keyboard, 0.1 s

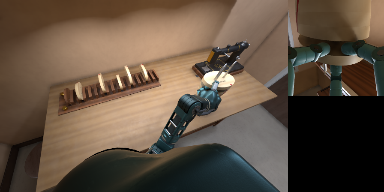R 344 446 379, 55 18 82, -67 -48 56, 22, tips 0 -19 149, 16 9 149, -17 10 150. Base. Head -36 54. Camera 695, 0 81 59, 100 0 0

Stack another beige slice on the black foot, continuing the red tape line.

> a2 f1 s3 k2 j1 x15 thumb 0 -5 2 index 5 3 4 middle -5 3 4
